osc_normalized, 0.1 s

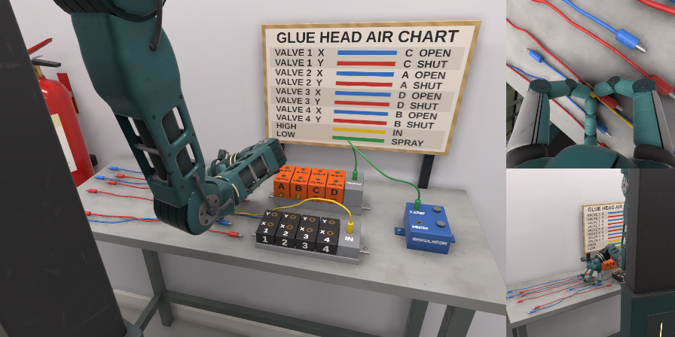R 355 156 3, -11 41 -91, 24 -87 -42, 11, tips 0 -10 132, 13 8 133, -14 8 134. Base. Camera -194 -362 534, 72 50 -48, 54 -84 -5

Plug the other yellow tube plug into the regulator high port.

[0.000, 0.000, 0.019, 0.000, 0.000, 0.000, 1.00, 0.000, -0.022, 0.007, 0.023, 0.015, 0.014, -0.022, 0.012, 0.013, 0.000, 0.000, 0.000]
